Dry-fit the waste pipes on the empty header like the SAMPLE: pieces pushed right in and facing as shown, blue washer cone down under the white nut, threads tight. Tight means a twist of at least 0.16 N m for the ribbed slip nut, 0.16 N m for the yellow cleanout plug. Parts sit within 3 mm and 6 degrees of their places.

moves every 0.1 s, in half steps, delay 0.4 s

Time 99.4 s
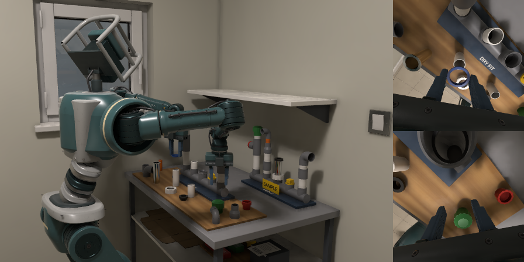C509 R525617616500600500600500498047e530536545 L481603679500600500585500447040e406534698

L561526490
L532516497
hold
L501500502
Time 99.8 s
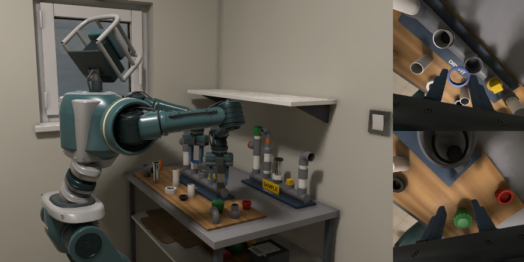C509 R525617616500600500600500498047e529536545 L507609672499600500586501449040e434540684

hold
hold
hold
L499514503497500499500
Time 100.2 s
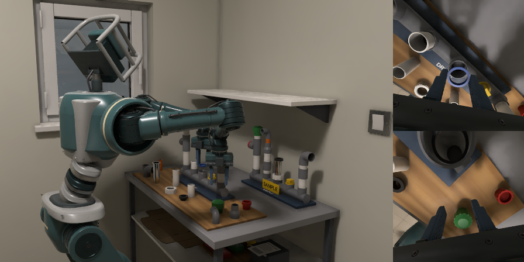C509 R525617616500600500600500498047e529536545 L511611672500600500586500449040e437542682

L499528503
L501534502
L500530500
L500518500
hold
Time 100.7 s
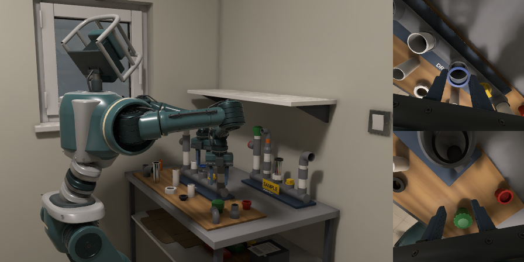C509 R525617616500600500600500498047e530536545 L511613672500600499586499448040e437543682

hold
L500502500500500500512
hold
hold
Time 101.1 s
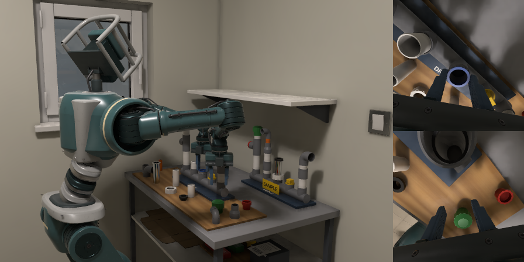C509 R525617616500600500600500498047e530536545 L511618672500600499586499449040e437546681

hold
L498496501
L492476503500498500500
L479456505500496500500
L444454514500492500503
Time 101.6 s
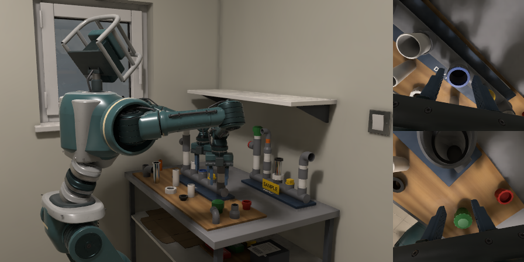C509 R525617616500600500600500498047e530536545 L511618672500600499586499449052e438546681

R498498504 L406468526500486500500e413460560
R486484515 L385484533500480500500
R467474530 L380494534498478501500
R439482556 L381498538498476501500
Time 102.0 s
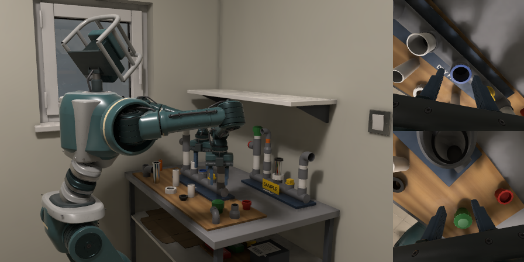C509 R525617616500600500600500498047e530536545 L507612673501600499587499450052e432541686

R415500578 L381500543499472503500
R405516587 L386502549499472503500
R408524585 L389502557499472503500
R427528567 L398502568500470500500
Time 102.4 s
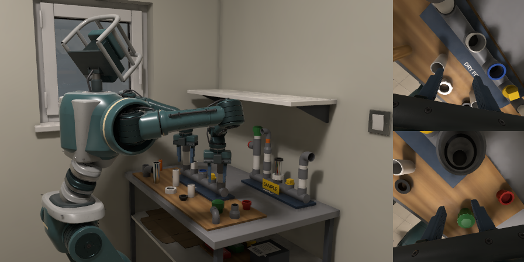C509 R520614620500600500600500498047e528535551 L484609680501600499593499463055e408537698

R450528547 L408500578500470500500
R475518524 L419500590499472503500e421502494
R493508507e494498509 L430500599499474503500
L443504607501474502500
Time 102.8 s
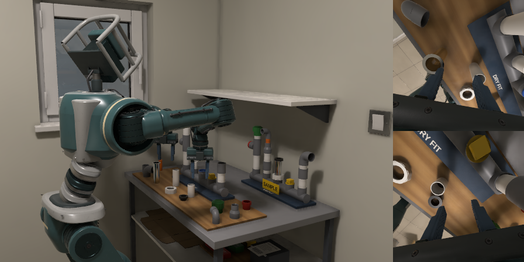C509 R501617638500600500600500498047e521539571 L460609691501600500599499483055e384538702

L450510610501476502500
L456530606501480502500
L464548595500482500500
L475560566503488501500
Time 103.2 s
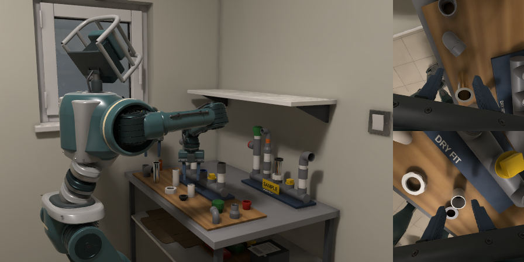C509 R496621642500600500600500498047e519540575 L446609708501600499600499501055e372538701

L488558532503494501500
R500500500 L497536509
hold
hold
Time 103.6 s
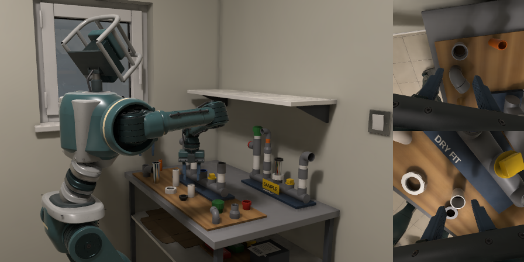C509 R496620642500600500600500498047e519540575 L435616732500600499598500518055e370542701

hold
R500514500
R498530501
R497542499
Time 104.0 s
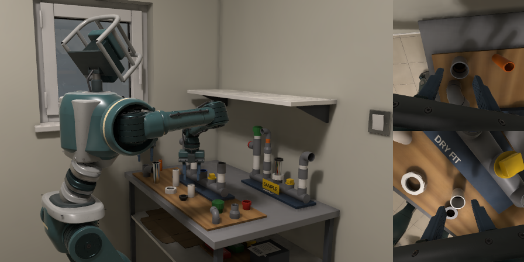C509 R496620642500600500600500498047e519540575 L434623735500600500598500520055e371544701

R498546501
R500542500
R500534500
R502518499
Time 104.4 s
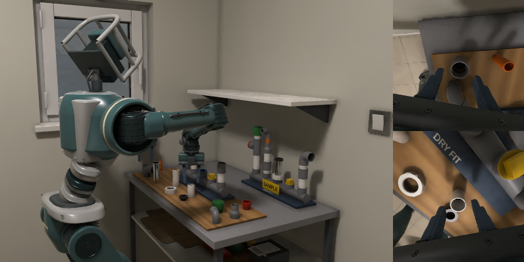C509 R496626642500600500600500498047e518543575 L434623735500600500598500520055e371544701

R500506500
hold
R500500500500500500460 L500502500
R500500500500500500460
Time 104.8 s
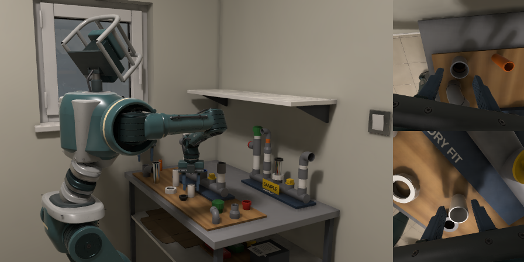C509 R496633642500600500600500499047e517547577 L435623735500600500598500520055e371544701

R500500500500500500460
R500500500500500500465
hold
hold
hold
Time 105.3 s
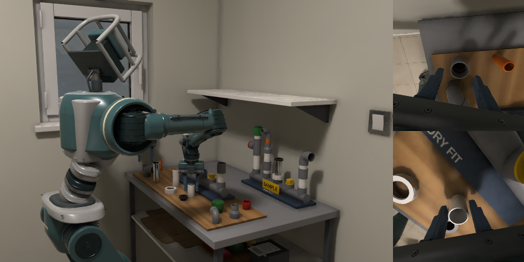C509 R496633642500600500600500498032e517547577 L434623735500600500598500520055e371544701

hold
R500470500
R503438501
R509404499
R515388497
R531380496
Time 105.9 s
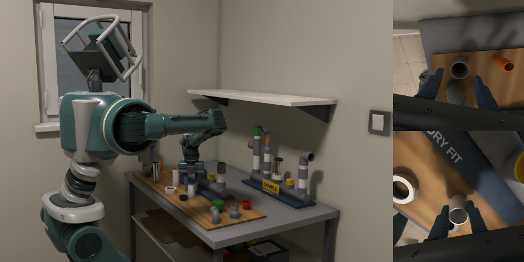C509 R496633642500600500600500499031e517547577 L435623735500600500598500520055e371544701

R544382494
R564394490
R580408489
R596426487
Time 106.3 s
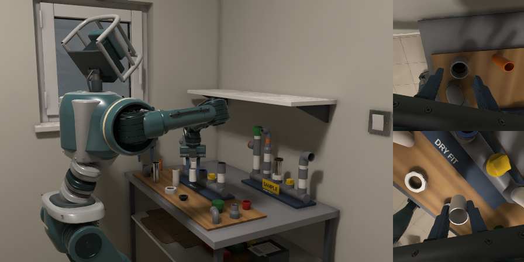C509 R500609642500600501600500499031e520534571 L434623735500600500598500520055e371544701

R603446487
R582480489500500500500
R556510493
R527518496
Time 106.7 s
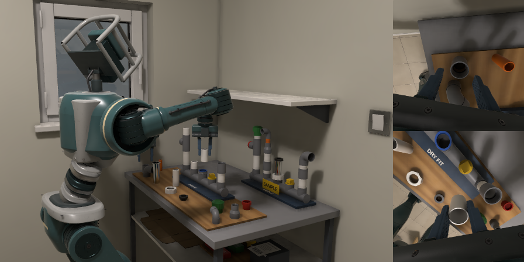C509 R516588640500600500600500498031e522526564 L434623735500600500598500520055e371544701

R509508499
hold
R500500500
R500502500
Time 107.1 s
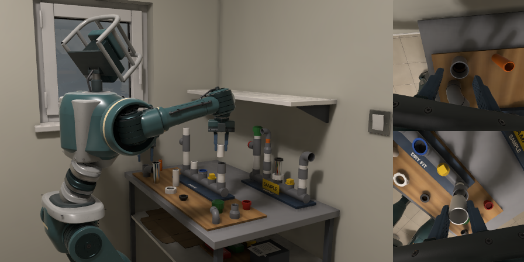C509 R529587638500600500600500498031e523528563 L435623735500600500598500520055e371544701

R500510500
R498520501
R499528503e499506503
R501532502
R500532500
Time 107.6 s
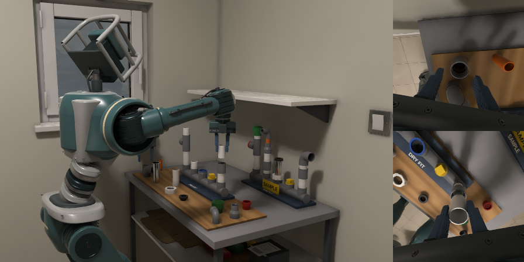C509 R529588638500600500600500498031e523528563 L435623735500600500598500520055e371544701

R499532498
R500526500
R500520500
R500512500
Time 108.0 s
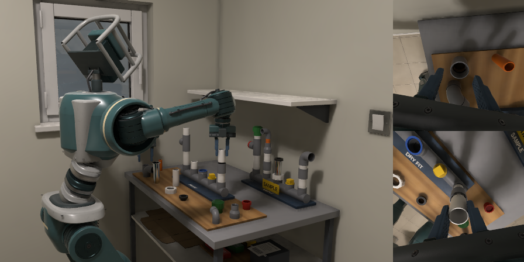C509 R529594638500600500600500498031e523530563 L434623735500600500598500520055e371544701

hold
hold
R500500500
hold
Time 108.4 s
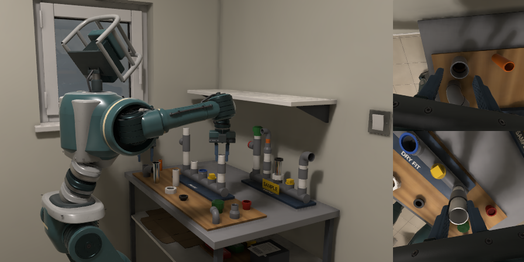C509 R529598638500600500600500498031e523532564 L434623735500600500598500520055e371544701

hold
hold
R500500500500500500512
hold
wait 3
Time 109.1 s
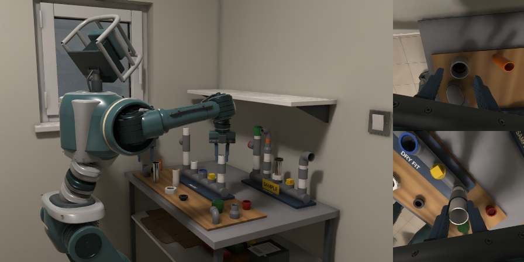C509 R529598638500600500600500498035e523532564 L434623735500600500598500520055e371544701

R500482500 L501510502
R501458497 L502526503
R504434485 L501538504
R511424466 L499544503
R520456433 L501540502
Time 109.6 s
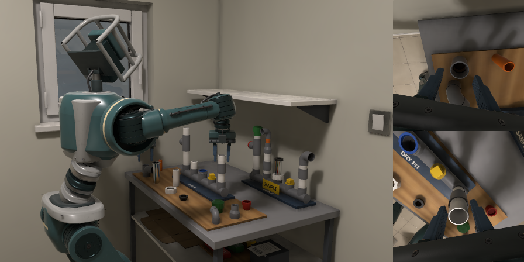C509 R529598638500600500600500498043e523532563 L435623735500600500598500520055e371544701

R528504403 L502534499500500500460
R542538391 L500520500500500500460
R553546398 L500506500500500500460
R570546411e511522424 L500500500500500500460
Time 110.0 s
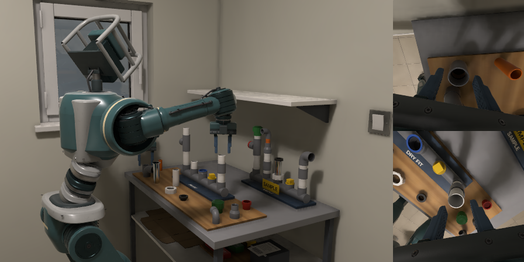C509 R530585633500600500600500498043e525525555 L435631735500600500598500520055e374547702

R583546423e506522442
R594546435e504526461
R596548446e505528482
R582544460
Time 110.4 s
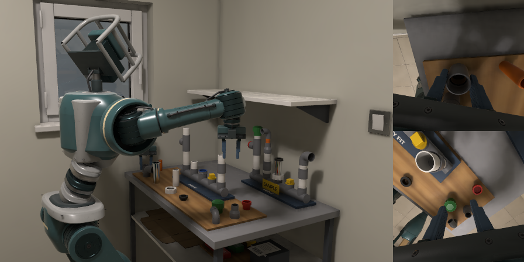C509 R538591614500600500600500498043e529528539 L435634735500600500598500520039e375548702

R557540473
R530526487
hold
hold
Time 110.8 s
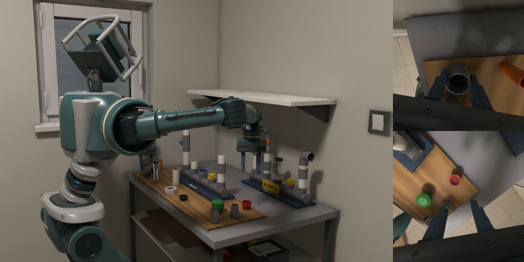C509 R557600600500600500600500498043e530534530 L435634735500600500598500520038e375548702

hold
R500500500 L500474500
L501444497
L506412484
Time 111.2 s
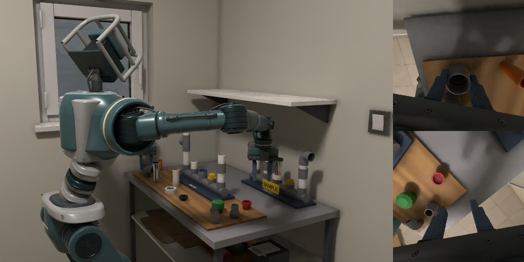C509 R565606596500600500600500499043e530537530 L435634735500600500598500520038e375548702

L512396468500498500500
L520394445
L527406423e484466494
L536426405498498501500
